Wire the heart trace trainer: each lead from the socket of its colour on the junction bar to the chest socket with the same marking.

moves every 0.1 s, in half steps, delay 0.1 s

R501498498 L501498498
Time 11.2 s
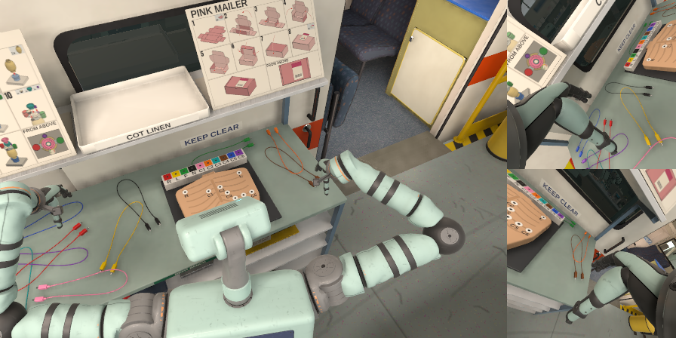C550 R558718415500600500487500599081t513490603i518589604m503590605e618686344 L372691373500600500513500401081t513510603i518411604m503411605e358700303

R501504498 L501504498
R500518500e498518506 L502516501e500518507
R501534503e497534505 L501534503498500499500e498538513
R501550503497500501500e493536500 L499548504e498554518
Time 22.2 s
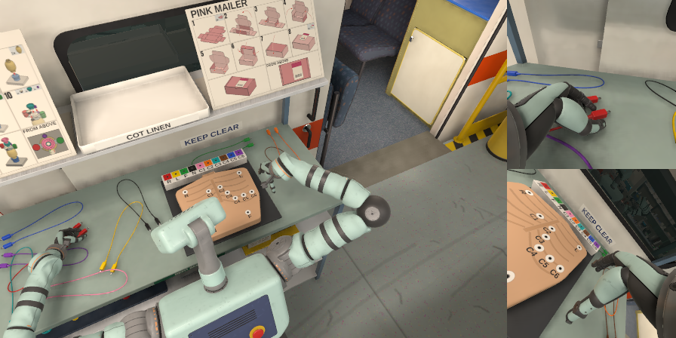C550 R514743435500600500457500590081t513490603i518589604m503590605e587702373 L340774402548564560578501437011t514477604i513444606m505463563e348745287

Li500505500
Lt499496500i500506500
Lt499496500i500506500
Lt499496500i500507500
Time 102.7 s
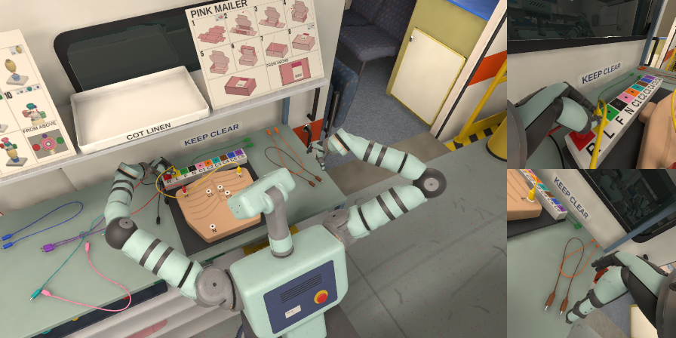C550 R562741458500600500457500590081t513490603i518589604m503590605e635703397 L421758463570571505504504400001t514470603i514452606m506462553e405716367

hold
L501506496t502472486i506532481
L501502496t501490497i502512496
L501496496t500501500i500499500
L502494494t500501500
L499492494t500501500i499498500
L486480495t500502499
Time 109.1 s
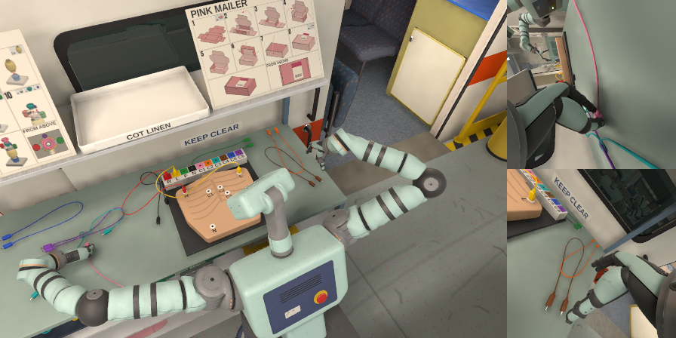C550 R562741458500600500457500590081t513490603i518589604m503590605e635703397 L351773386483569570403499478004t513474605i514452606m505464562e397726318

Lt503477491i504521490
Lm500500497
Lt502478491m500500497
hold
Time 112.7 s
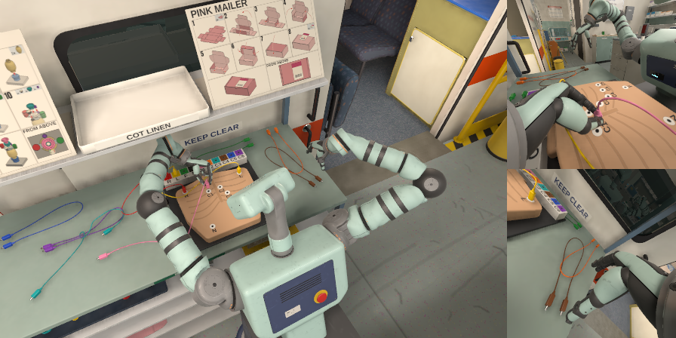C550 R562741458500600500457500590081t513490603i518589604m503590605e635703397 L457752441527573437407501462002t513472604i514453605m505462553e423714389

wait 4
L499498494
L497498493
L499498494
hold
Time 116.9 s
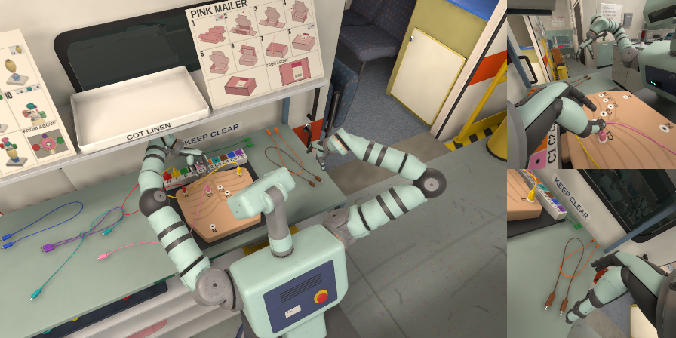C550 R562741458500600500457500590081t513490603i518589604m503590605e635703397 L454738444532575442408509462014t514479604i513442605m505463555e425712390

L460488516548486475500m500500505e460512473
L463494519546482478500m500500502e459514468
L467496521547476481500m500500502e457516464
L463498523544472484500m500500501
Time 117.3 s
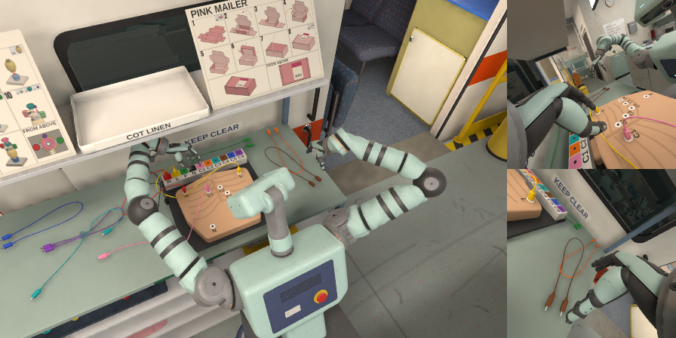C550 R562741458500600500457500590081t513490603i518589604m503590605e635702397 L446734450550583474416539461017t513481605i513441606m505463561e417713383

L458494523542468485500
L455496520541464486500m500500501
L451496520538462490500
L444498518536458493500
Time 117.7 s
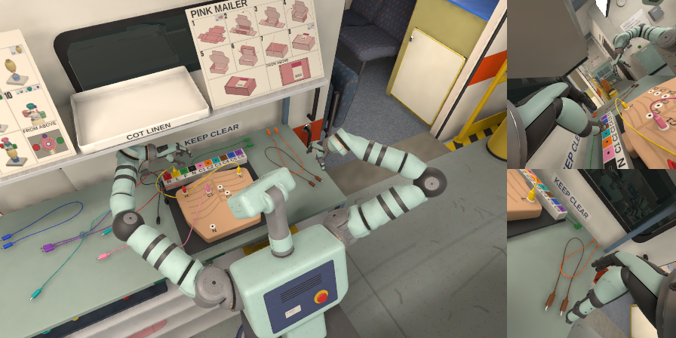C550 R562741458500600500457500590081t513490603i518589604m503590605e635702397 L436734457561577519433563459017t513481605i513441606m505463562e405718369

L441498516533456494500
L436496510531454494500
L432492507528452497500
L428484502524450500500
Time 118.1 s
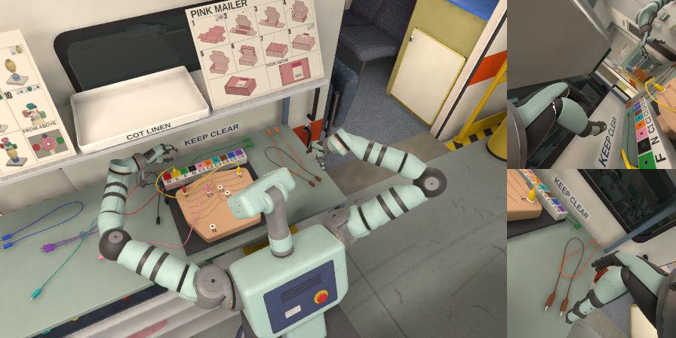C550 R562741458500600500457500590081t513490603i518589604m503590605e635702397 L424733462553567552449574457017t513481605i513441606m505463562e400722359

L426478496519448501500
L424476487516446501500
L424474480512444503500
L424478473505444503500
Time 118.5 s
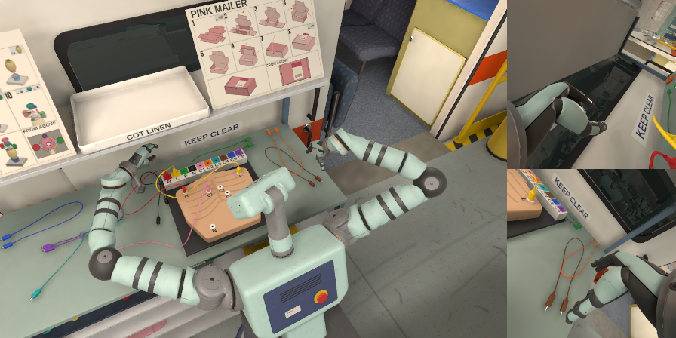C550 R562741458500600500457500590081t513490603i518589604m503590605e635702397 L406729462527557578467581452017t513481605i513441606m505463562e396724346

L424484466499446504500
L430494457496446507500
L434502451491446506500
L440512443486446507500e507492454
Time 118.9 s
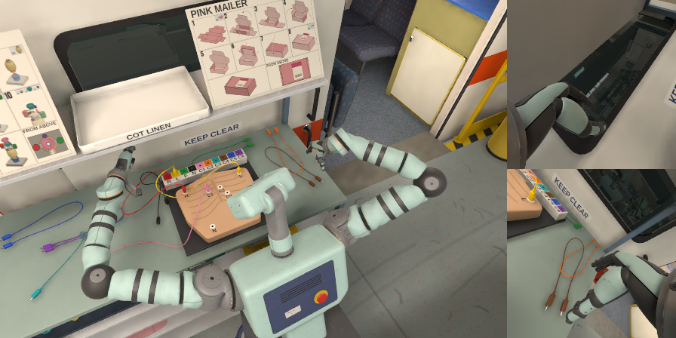C550 R562741458500600500457500590081t513490603i518589604m503590605e635702397 L389727455492557582486581443017t513481605i513441606m505463562e395724333

L448518434480448508500
L455526427473452508500
L463524419468454508500
L473522412464458507500
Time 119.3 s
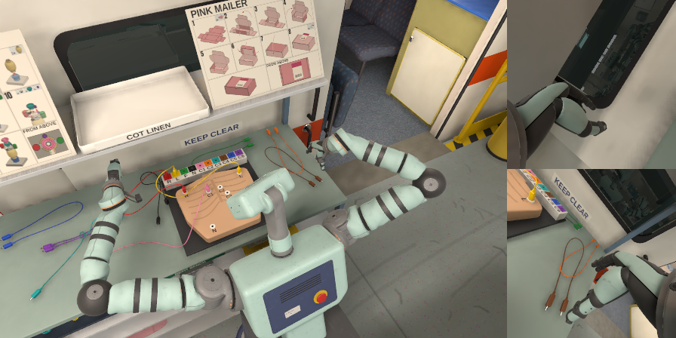C550 R562741458500600500457500590081t513490603i518589604m503590605e635703397 L376731440460566564506571430017t513481605i513441606m505463562e397722322

L481520407459460506500
L490522404456464509500
L498526402454468508500
L505534400452472506500
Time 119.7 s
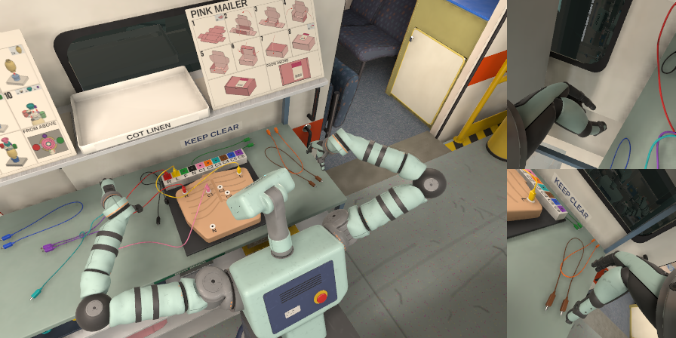C550 R562741458500600500457500590081t513490603i518589604m503590605e635703397 L370738419442577528526550417017t513481605i513441606m505463562e400722313

L510542399449476507500
L514556401449480507500
L514566408452484506500
L508568423461488505500
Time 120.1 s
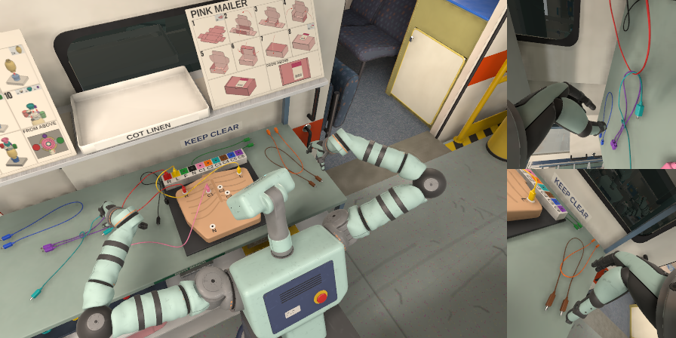C550 R562741458500600500457500590081t513490603i518589604m503590605e635703397 L372748396436576489540520410017t513481605i513441606m505463562e402723306

L502564443472492503500
L499546466483494500500
L500526483
L500510493497498501500
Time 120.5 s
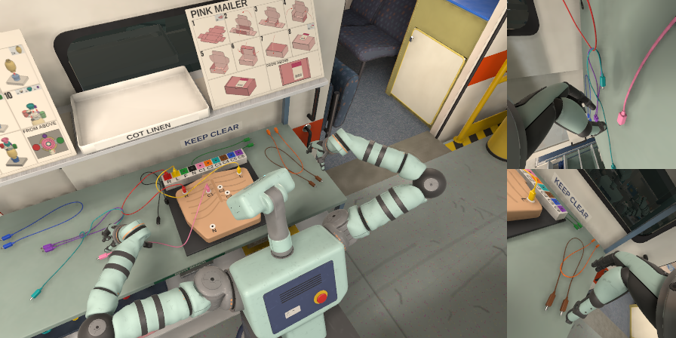C550 R562741458500600500457500590081t513490603i518589604m503590605e635703397 L373761382436570468545501411017t513481605i513441606m505463562e404723302

hold
hold
hold
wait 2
L502496501
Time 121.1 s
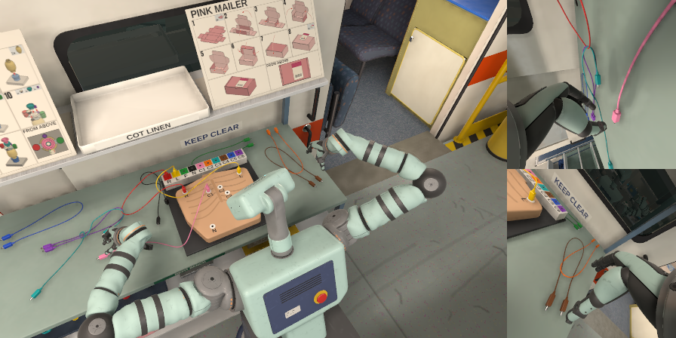C550 R562741458500600500457500590081t513490603i518589604m503590605e635703397 L373763382436569467546500411017t513481605i513441606m505463562e404722302

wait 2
L501498498
hold
L496514495
L485544490
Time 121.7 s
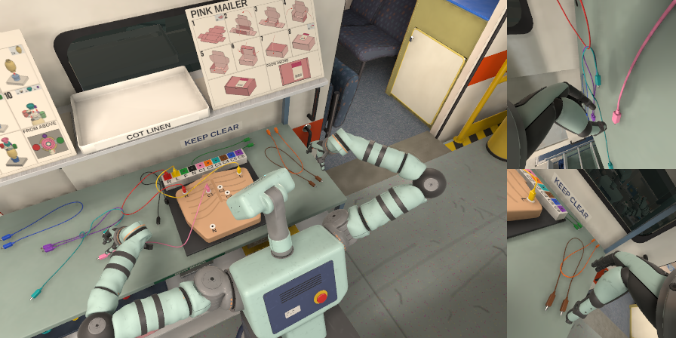C550 R562741458500600500457500590081t513490603i518589604m503590605e635703397 L373763382436569467546500411017t513481605i513441606m505463562e404722302

L481552489
L485538490
L493518493
L498504496
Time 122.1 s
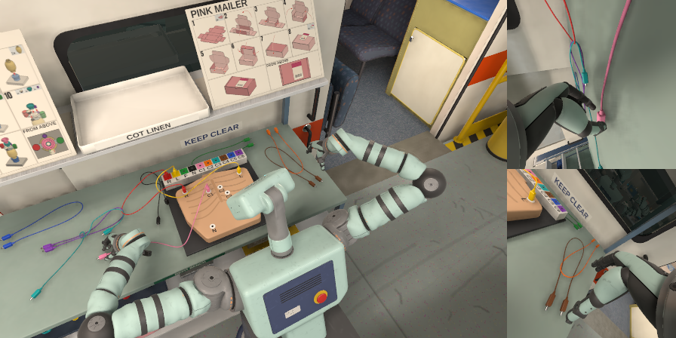C550 R562741458500600500457500590081t513490603i518589604m503590605e635703397 L369773380436569467546500411017t513481605i513441606m505463562e404722302

hold
hold
Lt500496500i500503500
Lt500494500i500506500
hold
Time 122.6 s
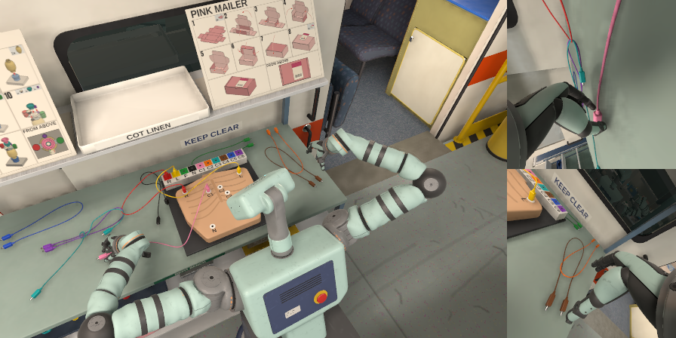C550 R562741458500600500457500590081t513490603i518589604m503590605e635703397 L369774380436569467546500411016t513480605i513441606m505463562e404722302

Lt500495500i500506500
Lt500495500i500506500
Lt499495500i500506500
Lt499495500i500506500
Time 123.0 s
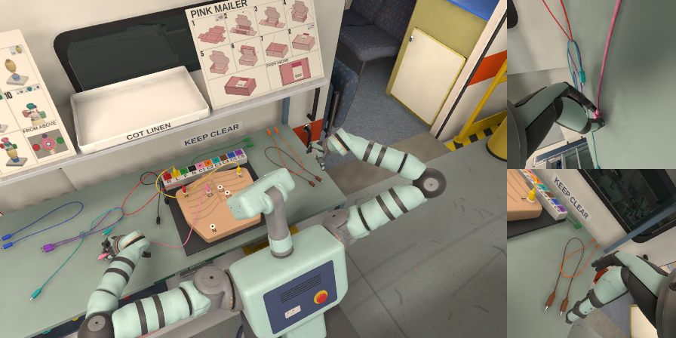C550 R562741458500600500457500590081t513490603i518589604m503590605e635703397 L369774380436569467546500411006t513474605i513448606m505463562e404722302

Lt500496499i501505499
Lt501488496i502513495m500500499
Lt503480491i504521490m500500497
Lt503477490i504522489
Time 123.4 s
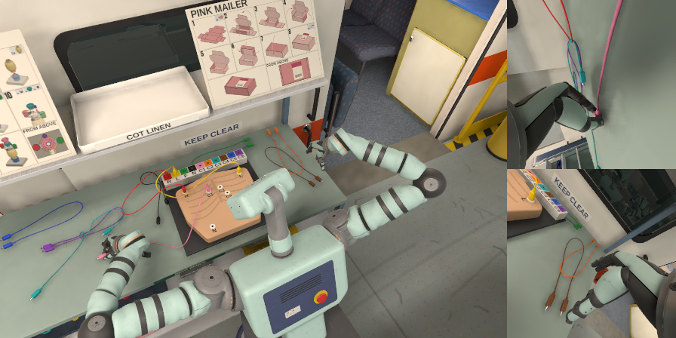C550 R562741458500600500457500590081t513490603i518589604m503590605e635703397 L369774380436569467546500411002t513472605i513451606m505463562e404722302

Lt503476490i504523489m500500497
Lm500500497
hold
Lm500500497
